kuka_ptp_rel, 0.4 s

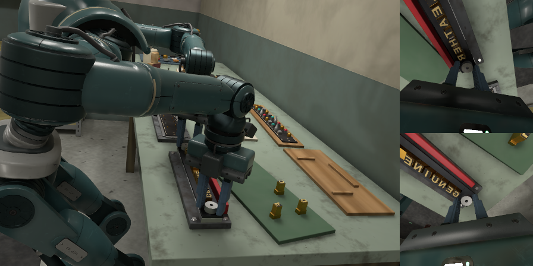R joints 72 113 -79 137 -89 81 -18, 229 -415 845, -1 0 -100, 67 -74 -1, 30. L joints 90 -13 -92 94 -90 89 -31, 280 -150 844, 0 0 -100, -67 74 1, 32. Torso joints 288. Base. Camera -49 -905 1201, 40 84 -36, 92 -38 14

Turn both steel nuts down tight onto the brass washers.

R: PTP_REL {A1 0.34, A2 -0.43, A3 -0.47, A4 -0.27, A5 -0.19, A6 0.17, A7 -47.73}
R: GRIP(38.7)
L: PTP_REL {A1 -0.08, A2 0.08, A3 -0.11, A4 0.12, A5 -0.06, A6 -0.33, A7 47.99}
L: GRIP(30.5)
SET_torso({t1 1.3})
